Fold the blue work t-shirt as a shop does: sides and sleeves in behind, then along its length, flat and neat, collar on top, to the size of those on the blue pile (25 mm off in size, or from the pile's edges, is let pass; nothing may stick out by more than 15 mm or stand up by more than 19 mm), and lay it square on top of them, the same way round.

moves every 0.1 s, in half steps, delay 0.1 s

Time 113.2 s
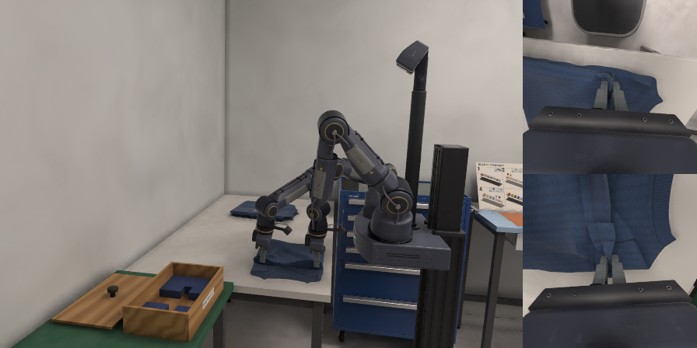C510 R504648607495598522481520404007e570557629 L556648598504598520481520404008e559515566

hold
hold
L503498502499500502510
R502498504496500500514 L502498504497500501513
R504496505493500500500 L502498504495500501500
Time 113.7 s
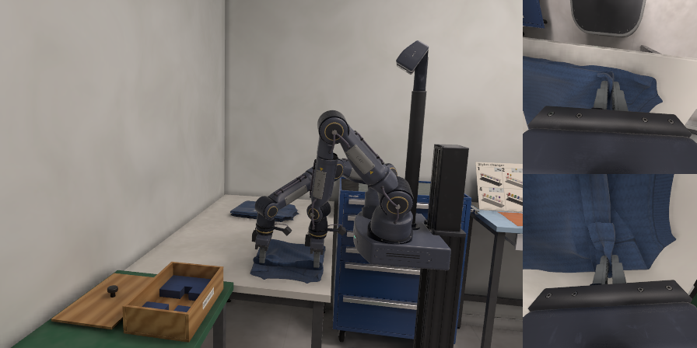C510 R504648607495598521481520404007e570558629 L556648598503598519481520404008e559515566

R504496505493500500525 L501498503493500500524
R503498502494500499500 L502498504493500500500
R502498504493500500536 L502498504493500500511
R502498504493500500500 L502498504494500503500
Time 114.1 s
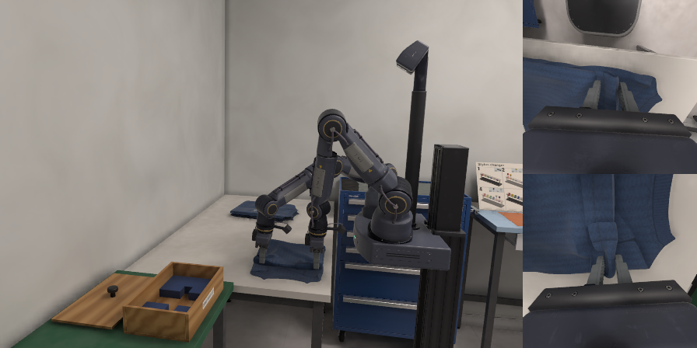C510 R504648608496599516481515403027e569555631 L556648599503599515481515403039e559514572

R502498504493500500519 L503498502494500503510
R502498504494500499500 L503500502493500500500
R501496505493500500511 L502498504493500500511
R504498505493500500500 L501498503494502503500
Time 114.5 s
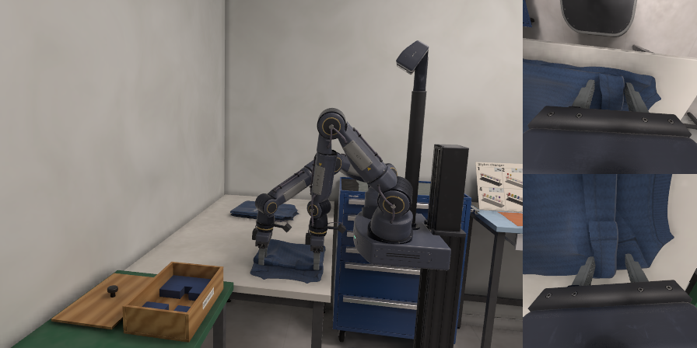C510 R504648608496599512481511402060e569553633 L556648599502599510481511402060e560513578

R504498505494500499500 L502498504494500503500
R503498502496500500500
hold
hold
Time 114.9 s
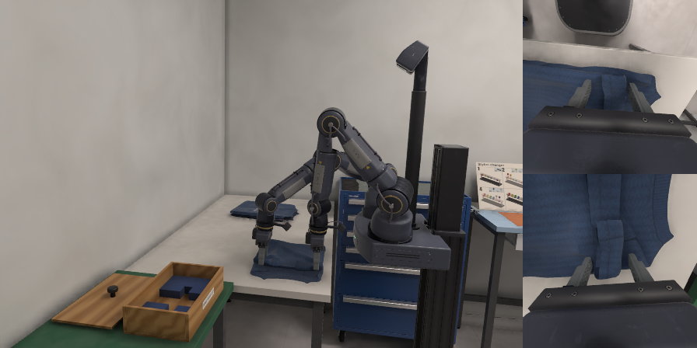C510 R505648609496600508481507402064e568551635 L556648599501600507481507402064e561512584

R502498501
hold
hold
R503500502491500499500 L503500502493500500500
R503502502484500500500 L502502501485500503500
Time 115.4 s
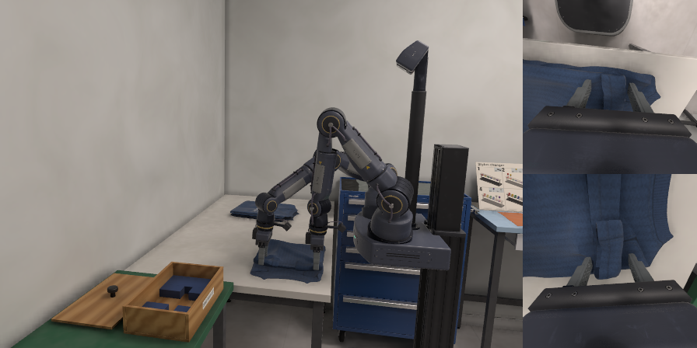C510 R505648609496600507481507402064e568550635 L556648599501600507481507402064e561512584

R501502505480500498500 L502502504480502502500
R502502504480500498500 L502502501479502504500
R502502501479500500500 L500502500481500505500
R502500501481500501500 L500502500484500504500
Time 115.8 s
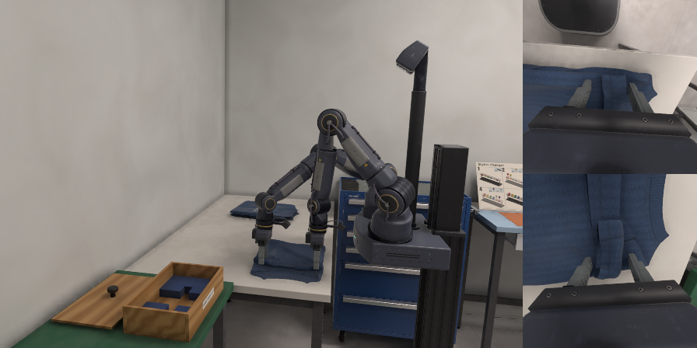C510 R505649609497600494481493402064e566547641 L556649599499600493480493402064e565512598

R501500498487500499500 L499500497489500503500
R500498493 L501500491
R500498484 L498500483497500501500
R499498478 L498500476
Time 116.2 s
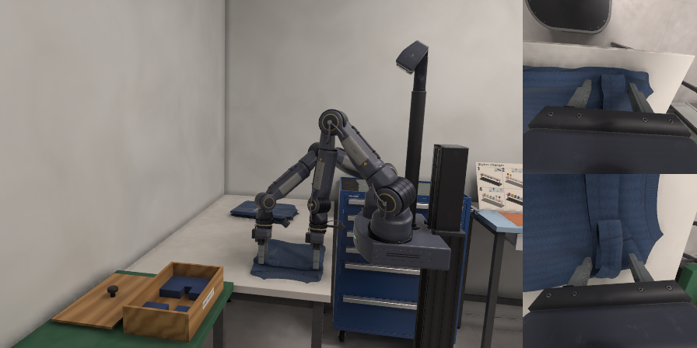C510 R504649608498599486481486403064e564546645 L555649598497599487481486403064e567513606

R497498477499500502500 L498498476
R497500477 L498498476
R498498476 L497498477
R498498476 L497500477497500501500
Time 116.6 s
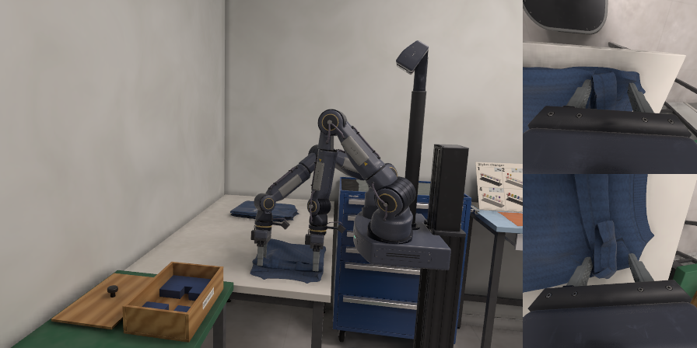C510 R503649603497599486481485403064e564549643 L554649593497599486481486403064e566513604

R497498477 L497500477
R499500478497500501500 L497500477
R497498477 L497498477
R497498477 L497498477
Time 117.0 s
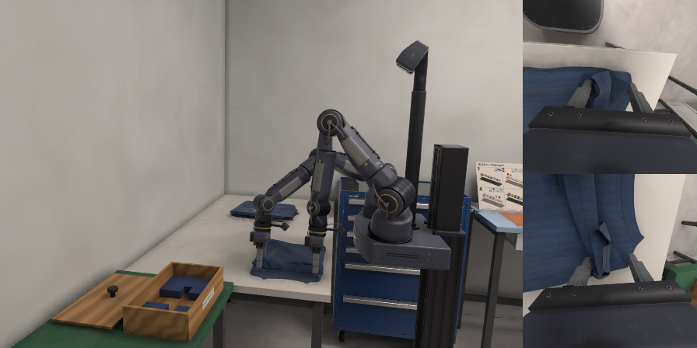C510 R503649598497599485481485403064e565552640 L553649588497599485481485403064e565513602

R497498477 L499498478
R497498477 L499498478497500501500
R497498477497500501500 L498498480
R497496477 L498498480
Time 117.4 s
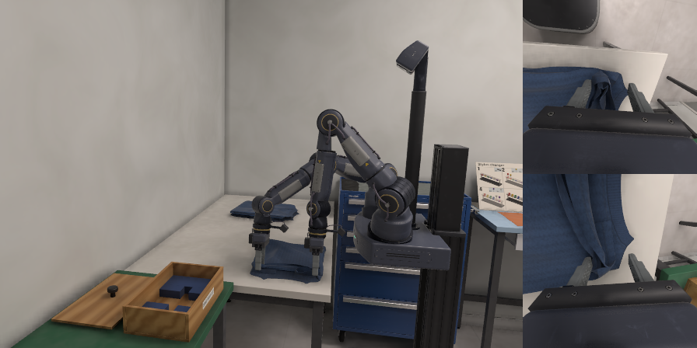C510 R502649593497599485481484403064e565556638 L553649583497599484481484403064e564513599

R499498478 L496498479
R500498477 L498498480497500501500
R499498481 L499498486
R498498487497500501500 L501498491
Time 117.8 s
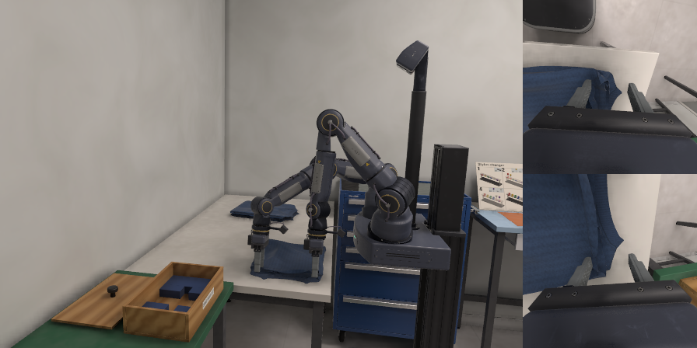C510 R501649588497599484481483403064e565560636 L552649579497599483481483403064e563513596

L500498496
hold
R502498501500500500500 L502498501
hold
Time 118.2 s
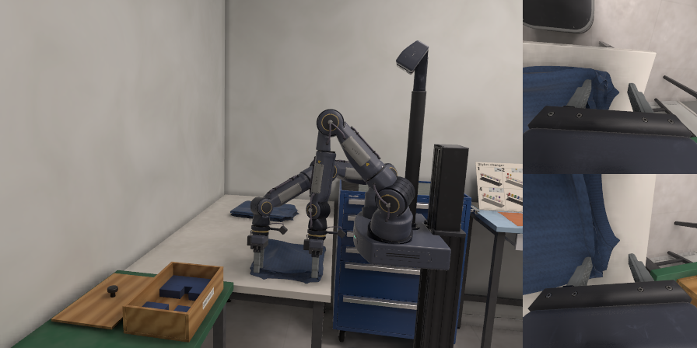C510 R500649587497598483481482403064e565562635 L551649578497599483481483403064e562513596

hold
R503498495497500501500 L500498496497500501500
R500498488495500501500 L500498488495500501500
R499498486492500502500 L497500485494500503500
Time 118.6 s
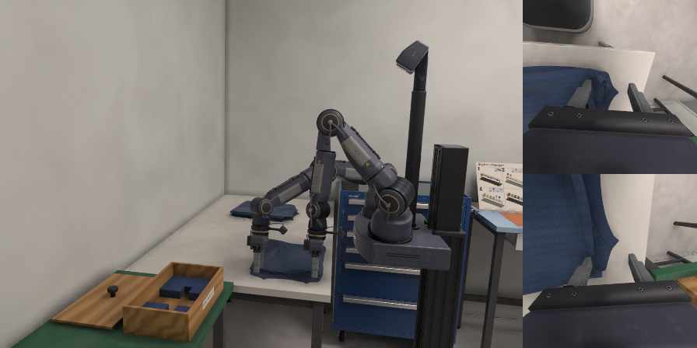C510 R500649586497598482481482404064e565562635 L551649577497598482481482404064e562513596

R499498486492500502500 L499500486495500501500
R501498487492500502500 L499500486495500501500
R499500486492500502500 L500500484493500500500
R498500487493500500500 L500500484492500502500
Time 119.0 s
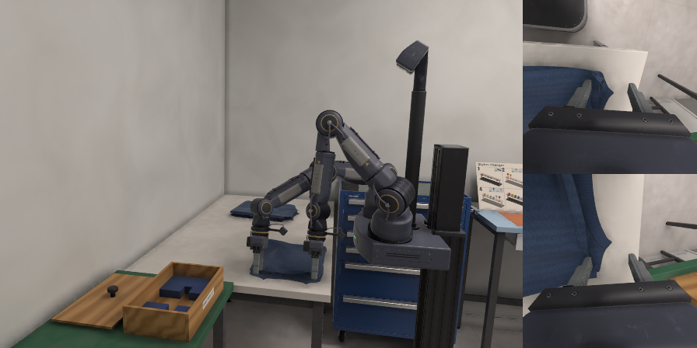C510 R500649583495597477481476405064e565563635 L551649574496598478481478404064e562515599

R498498487495500501500 L497496485
R501490494 L500490493497500501500
R504482498499500502505 L501482498500500500505
R503472502500500500500 L502474504
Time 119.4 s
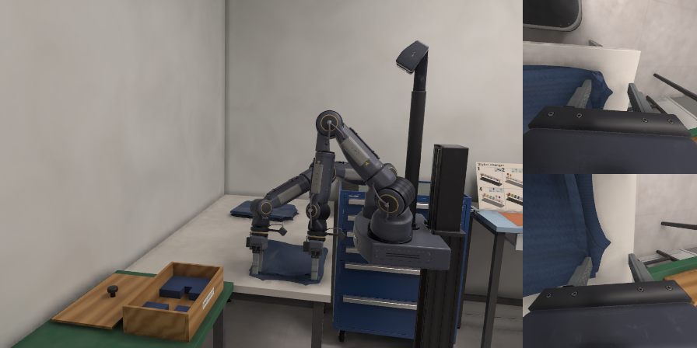C510 R499648581495596474482473405064e564564635 L550648572495597475481475405064e562515601

R503466506503500499507 L503468506502500501507
R505468512505500499500 L504468509504500500500
R505472515507500500500 L505472512508500498500
R507474520508500498500 L506476517509500496500
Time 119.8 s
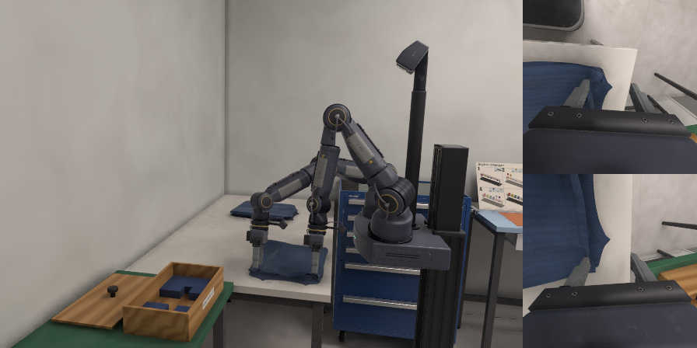C510 R499642582495597476481476405071e565559636 L550642573495597478481477404071e568509595

R507476527510500499504 L507476525511500497504
R509480536510500499500 L509480533511500497500
R510482538510500499500 L508482537513500498500
R509484536508500498500 L509486533510500499500
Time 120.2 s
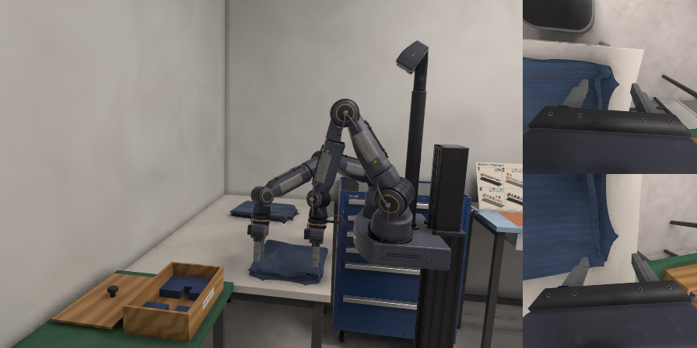C510 R501638588496598483481482403075e566554636 L552638578497599485481485403075e572504585

R507490527506500497500 L508490526507500500500
R504494516 L504496516
R502498508
hold
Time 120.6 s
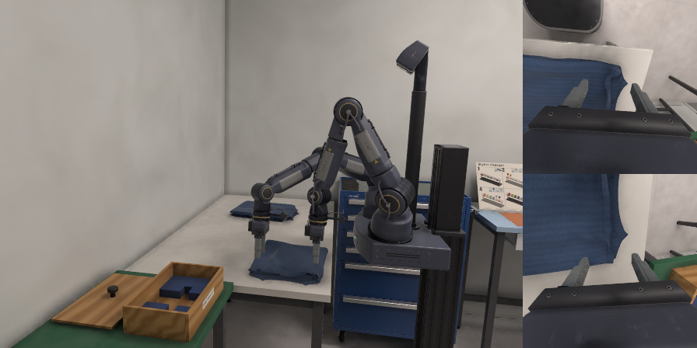C510 R501636592498599486481486403075e566550637 L552636582498599490481489402075e574502582

hold
R502500504502500501497 L502498504500500500497
R503500506502500501490 L500500507501500498490
R504502509503500499500 L498502511503500499500
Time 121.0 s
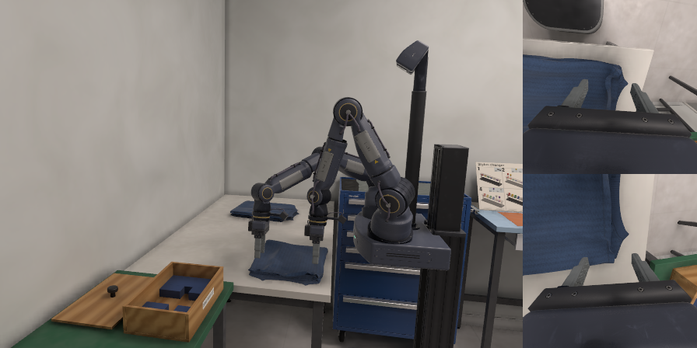C510 R501637593497599487481487403075e566550637 L552636583498599490481490402073e574503582

R503502511503500499480 L499504513503500499489
R505506512504500500500 L501506514503500499500
R505506515504500500479 L498506515504500500488
R507506516505500499500 L497508517504500500500
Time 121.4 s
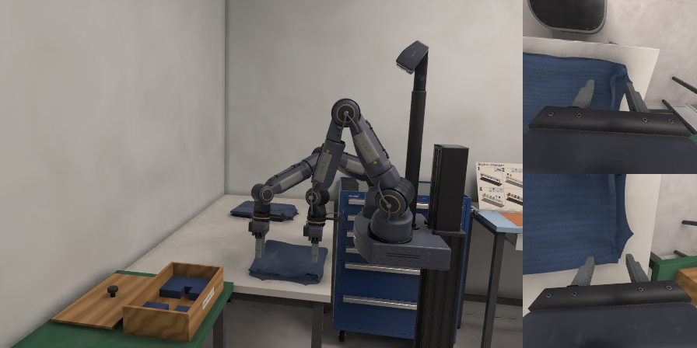C510 R502638595498599489481489402048e566550637 L552638585499600492481492402048e572504582

R505508519505500499486 L498508520504500500486
R503510518508500498500 L498510520505500499500
R503512518508500498486 L497512517505500499486
R505512515507500500500 L498514515505500499500
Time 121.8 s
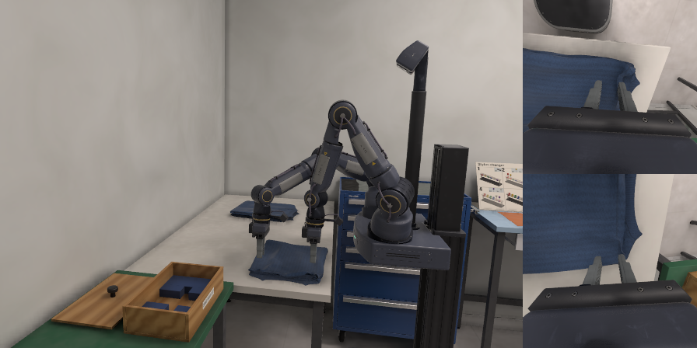C510 R502640598499600494481494402022e566551637 L551640589499600496480496402021e570505582

R506512513507500500493 L499512513505500499493
R504512509507500500500 L500512512504500500500
R503514506505500499500 L499514509504500500500
R503516506 L500516507
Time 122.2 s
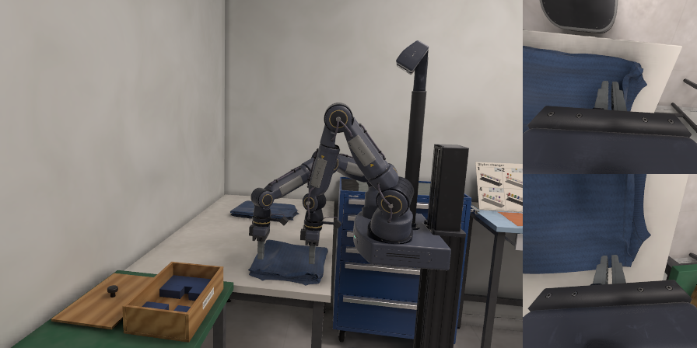C510 R503643600500600499481499402006e566553636 L550643591500600499481499402005e566508581

R503516506 L501516505
R501516505 L502516504
R502518504 L502518504
R502518504 L501518503
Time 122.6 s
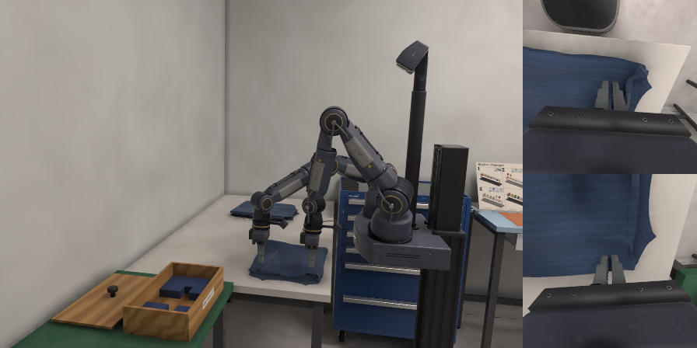C510 R503646601500600500481500402006e566556636 L550646592500600500480500402005e563511583

R502518504500500500504 L501518503
R502516504500500500504 L502516504
R503516502500500500504 L502516504
R503512502499500502497 L502512501
